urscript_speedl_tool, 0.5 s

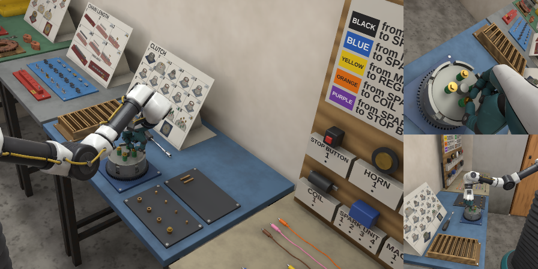R -166 899 1193, 6 100 -4, -79 7 61, 0, tips 17 35 106, 19 57 107, 7 44 69, -10 41 61, -20 39 55. Base. Camera 1852, 4 57 82, 100 -7 0

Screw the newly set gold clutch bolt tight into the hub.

speedl(in_tool([0.003, -0.005, -0.001, 0.00, 0.13, 1.91]), a=5)
rq_move(254)
set_thumb([0.000, 0.000, 0.000])
set_index([0.000, 0.000, 0.000])
set_middle([0.000, 0.000, -0.011])
set_ring([0.000, 0.002, -0.008])
set_little([-0.002, 0.002, -0.005])
set_base([0.000, 0.000, 0.000])
